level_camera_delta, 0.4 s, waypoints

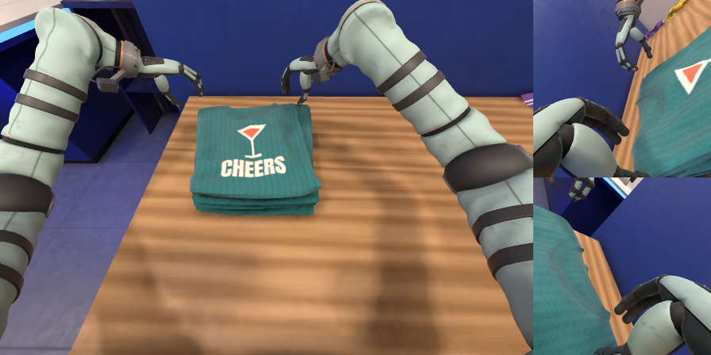R 69 261 458, -10 99 12, -62 -16 77, 40, tips 13 13 104, 18 66 105, 3 65 105. L -195 256 441, 27 95 13, -84 30 -45, 43, tips 13 -11 105, 18 -67 105, 4 -68 105. Base. Head 0 36. Camera 1216, 0 80 60, 100 0 0

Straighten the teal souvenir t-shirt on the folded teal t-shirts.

R495504511496508496493t500502500i500498500m500498500 L484506509507514483505t500503500i500497500m500497500 B500500500 E500500
